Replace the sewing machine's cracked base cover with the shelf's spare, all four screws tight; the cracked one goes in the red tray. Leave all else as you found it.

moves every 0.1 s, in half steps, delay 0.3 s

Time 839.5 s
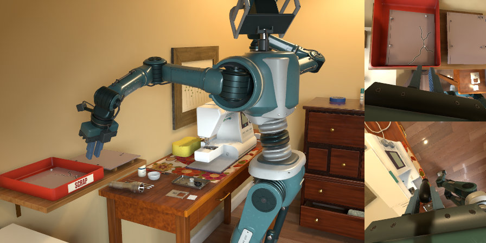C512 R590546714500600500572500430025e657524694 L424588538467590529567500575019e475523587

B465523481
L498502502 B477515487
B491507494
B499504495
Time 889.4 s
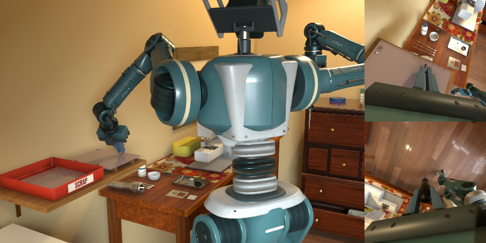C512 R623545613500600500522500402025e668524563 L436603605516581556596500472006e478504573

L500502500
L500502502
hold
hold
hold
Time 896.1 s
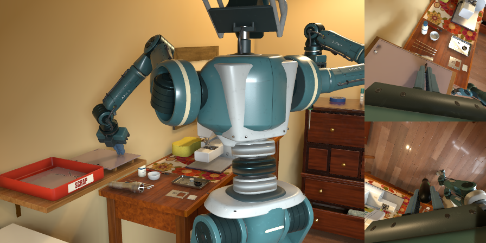C512 R623545613500600500522500402025e668524564 L435604605516581556596500472006e477505573

hold
hold
L500502498502500498500
L500502498506500497500
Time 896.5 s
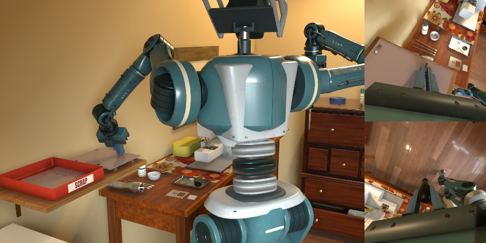C512 R623545613500600500522500402025e668524564 L435604605516581556596500472006e477505573

L500502498508500497500
L498502500506500497500
L500502500506500497500
L500502500508500499500
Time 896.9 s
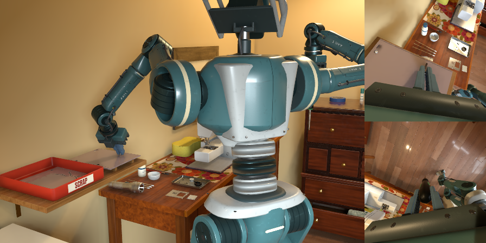C512 R623545613500600500522500402025e668524564 L435604605517579559596500472006e476505573

L500502500508500499500
L500504500506500497500
L500504500504500498500
hold
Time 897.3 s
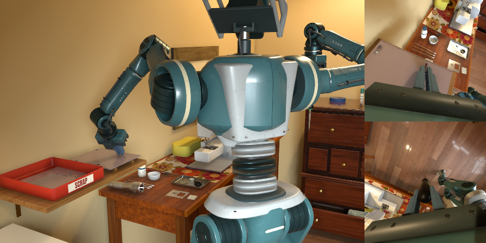C512 R623545613500600500522500402025e668524564 L435604605518575563596501472006e473505573

hold
hold
L500504502
hold
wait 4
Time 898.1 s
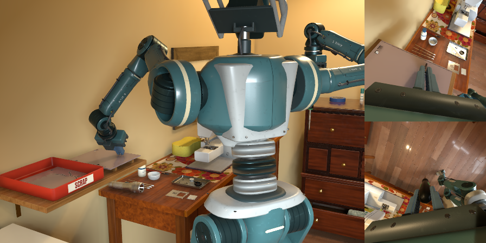C512 R623545613500600500522500402025e668524564 L435604605519574565596500472006e472506573

hold
L502504504
L500504504
hold
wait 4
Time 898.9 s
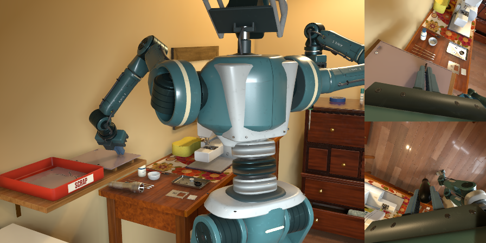C512 R623545613500600500522500402025e668524564 L435604605519574565596500472006e472506573

L498504502
L500504502
hold
hold
L500504502
hold
hold
L500500502
L500498500
L500498500
L500498500
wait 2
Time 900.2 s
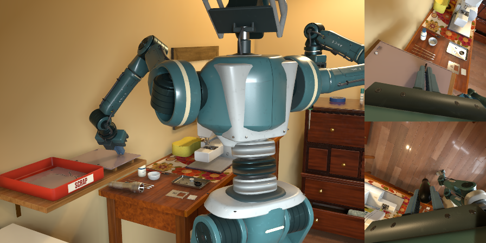C512 R623545613500600500522500402025e668524564 L435604605519574565596500472006e473505573

L500500502
L500502502
L500504502
L500504500
hold
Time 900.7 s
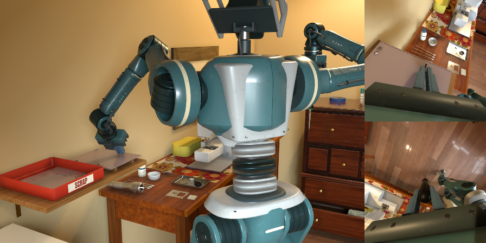C512 R623545613500600500522500402025e668524564 L435604606519574565596500472006e473505573

hold
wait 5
L500502500500500500510
L500502500500500500506
hold
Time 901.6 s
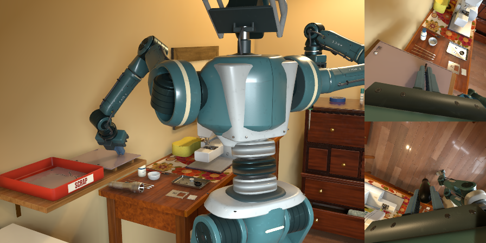C512 R623545613500600500522500402025e668524564 L435604606519574565596500472006e473506573

hold
L500500500
L500498500
L500492500500500500504
L500484500
L500480500
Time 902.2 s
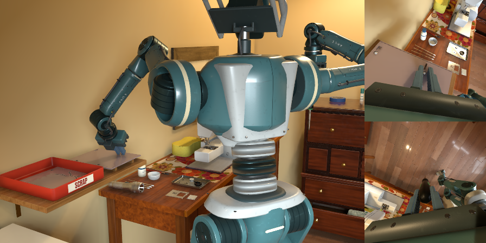C512 R623545613500600500522500402025e668524564 L435604606519574565596500472012e473506573

L498486500
L498492500
hold
L500500500500500500503
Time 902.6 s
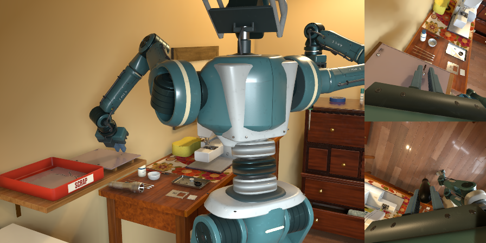C512 R623545613500600500522500402025e668524564 L435601606519574565596500472015e474504572

L502500500
hold
L500500500
hold
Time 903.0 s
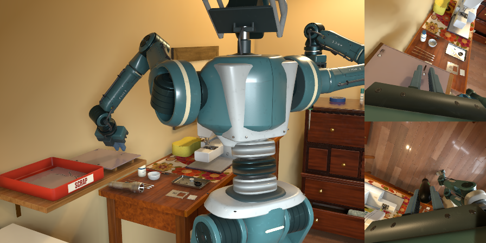C512 R623545613500600500522500402025e668524564 L435601606519574565596500472018e474503572

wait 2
L498480496500498500500e501480492
L495462490498494498500
L488466479497482494500
L483484471495472490500
L479494466495466488500
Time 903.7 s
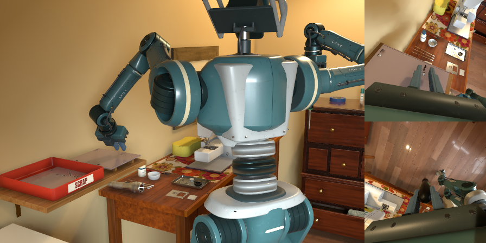C512 R623545613500600500522500402025e668524564 L435599605519574565596500472018e474502572

L477498464495466488500
L476500462493466489500
L476500462493464489500e491484489
L478500462493464491500e489484487
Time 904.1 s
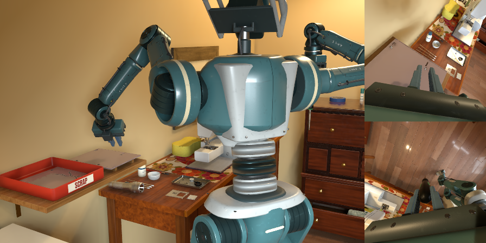C512 R623545613500600500522500402025e668524564 L432594600511575565599494491018e475497569

L478502462493466491500e491488491
L476500462495466488500
L476500462495466488500
L478500462493466491500
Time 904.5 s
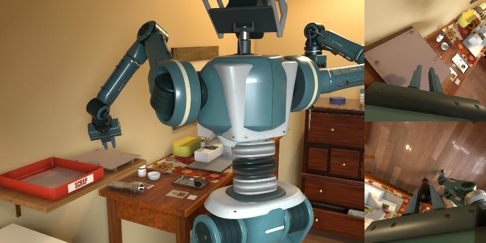C512 R623545613500600500522500402025e668524564 L426594590499578563597485521018e473493567

L478500462493466491500
L478500462493464489500
L478502460493464489500
L478502460495466488500e485486485
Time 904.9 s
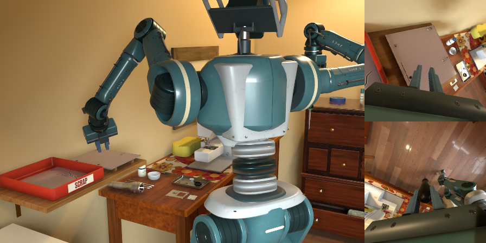C512 R623545613500600500522500402025e668524564 L421594582490581558586478546018e471491565

L478500462495466488500e482486484
L478500462493466491500e487486485
L478500462493466491500e489488489
L478502460493466489500
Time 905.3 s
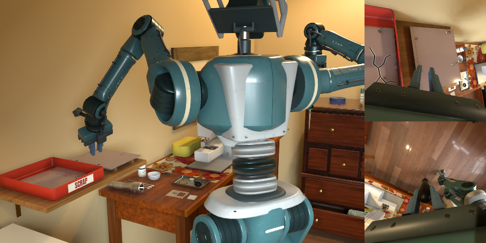C512 R623545613500600500522500402025e668524564 L417595574483584552571474565018e469489563

L476500460493466489500e494502499
L476500462493464489500e503510508
L478500462493464491500
L480500462495466490500
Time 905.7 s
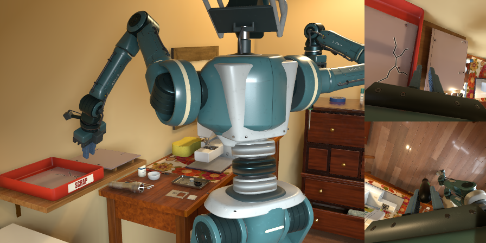C512 R623545613500600500522500402025e668524563 L412595564478588541547473584018e466487560

L478500460495466488500
L478502460493466489500
L478500460493466491500
L478500460493464491500
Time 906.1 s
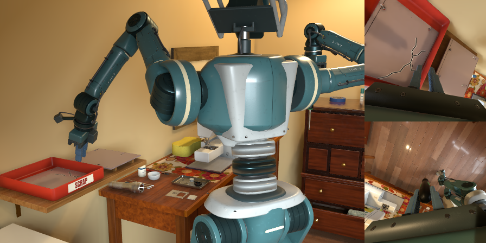C512 R623545613500600500522500402025e668524564 L407595556476592531520474594018e464487559

L478500462495464488500
L478500462495466488500
L480502460493466489500
L480502462493464491500
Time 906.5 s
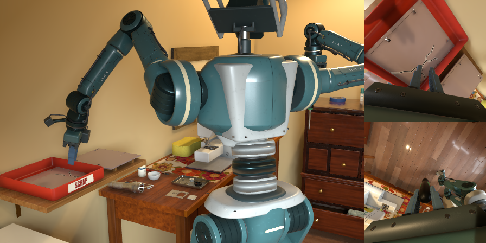C512 R623545613500600500522500402025e668524564 L403595548476595521496477597018e461487558

L480500462495464490500
L480500460495466488500
L480500460493466489500
L480500462493466489500
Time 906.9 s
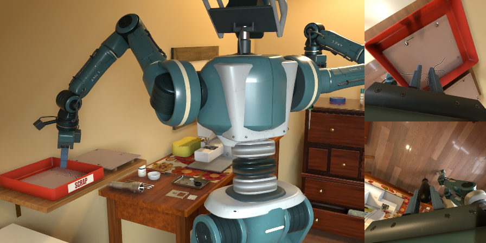C512 R623545613500600500522500402025e668524564 L398595539481598510466484593018e456490559

L480502462493464489500
L480504462495464490500e472526497
L481506466495466490500e471524495
L485514471495474492500e471526495
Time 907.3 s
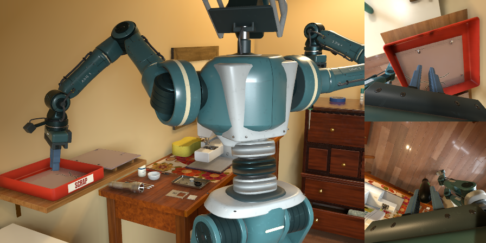C512 R623545613500600500522500402025e668524564 L394595530488599502442492581018e451497560

L488524479495484494500
L493532491498492498500
L498536496500496500500
L500528500
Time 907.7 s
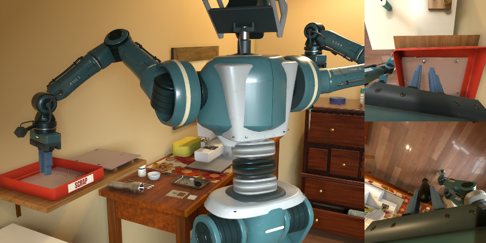C512 R623545613500600500522500402025e668524564 L390597523495600496426499567018e447501559

L500516500
L500506500
hold
hold
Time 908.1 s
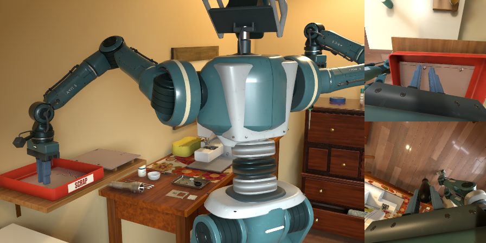C512 R623545613500600500522500402025e668524564 L389604522496600495423500564018e443506559

L500508496500488500500
L499516494500476500500
L500518496500480500500
L500512500
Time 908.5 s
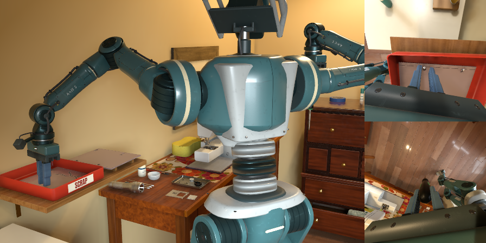C512 R623545613500600500522500402025e668524564 L389604522496600495423500563018e443507559

L500504500500498500500
hold
hold
hold
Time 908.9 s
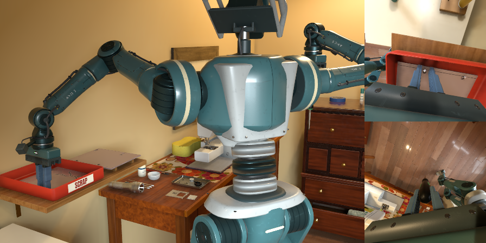C512 R623545613500600500522500402025e668524564 L389608521496600495416500554018e442509559

L500502500
hold
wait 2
L500502500
hold
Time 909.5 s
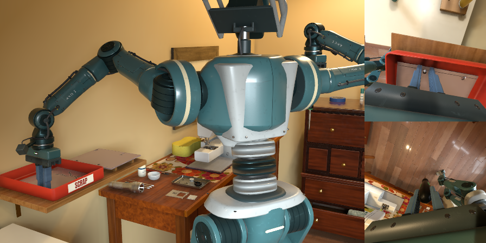C512 R623545613500600500522500402025e668524564 L389608521496600495416500554018e442509559

hold
hold
L500502500
hold
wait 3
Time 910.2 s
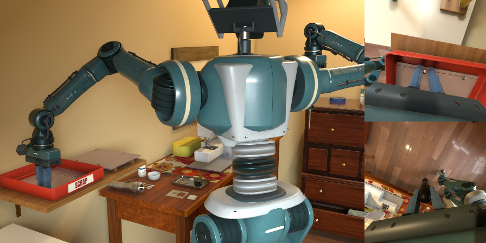C512 R623545613500600500522500402025e668524564 L389608521497600495416500554018e441510559

L500502500
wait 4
L500502500
hold
hold
L500502500
hold
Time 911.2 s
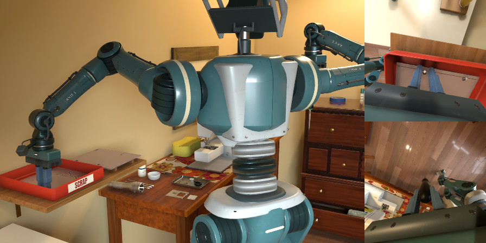C512 R623545613500600500522500402025e668524564 L389609521496600495416500554018e441510559

hold
L500504500
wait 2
L500502500e498494496
L500500500
L500498500
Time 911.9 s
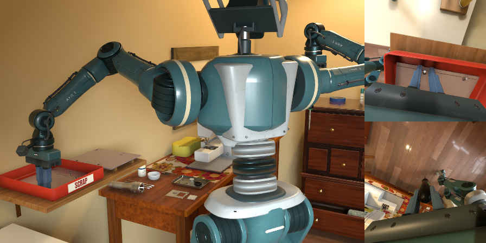C512 R623545613500600500522500402025e668524564 L389609521496600495416500554018e441510559

hold
hold
hold
L498500498
hold
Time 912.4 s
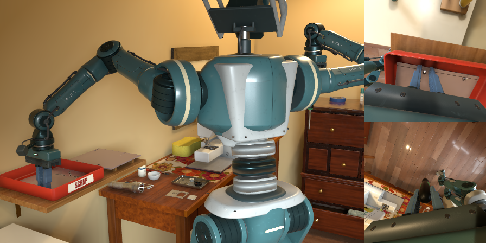C512 R623545613500600500522500402025e668524563 L389608521497600495416500554018e441509559

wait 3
L498502498
L498502496500500500481
hold
hold
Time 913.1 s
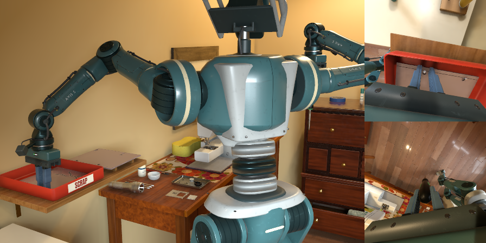C512 R623545613500600500522500402025e668524564 L389609521496600495416500554018e441509558

hold
hold
hold
hold
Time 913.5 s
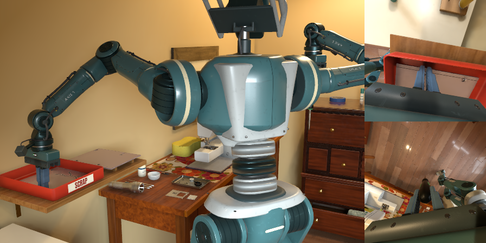C512 R623545613500600500522500402025e668524564 L389609520496600495416500554006e440509558

hold
L498496498
L498490496
L498476496
L500464500
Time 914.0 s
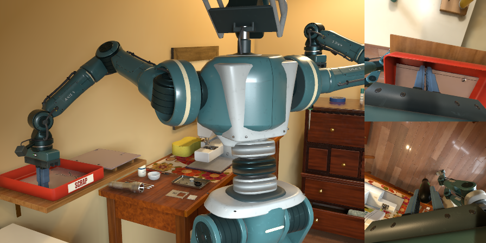C512 R623545613500600500522500402025e668524564 L389608520496600495416500554006e440509558

L502452504
L505450510500502500500
L507458513500510504500
L510472517501520506500e528468503
